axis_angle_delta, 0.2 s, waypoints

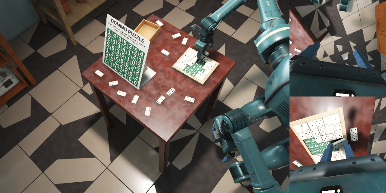R 269 -430 776, 2 2 -100, -76 -65 -3, 35. L 395 132 960, 0 0 -100, 0 100 0, 110. Base. Camera 690 407 1879, -6 -50 -86, -98 18 -4

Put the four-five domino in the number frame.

right position: -4.1 -4.4 -2.1; rotation: -0.39 0.55 0.74 2.7; gripper: 3.4
left position: 0.0 -0.1 0.0; rotation: 1.00 -0.05 -0.03 0.1
base: 0.0 -0.1 0.0
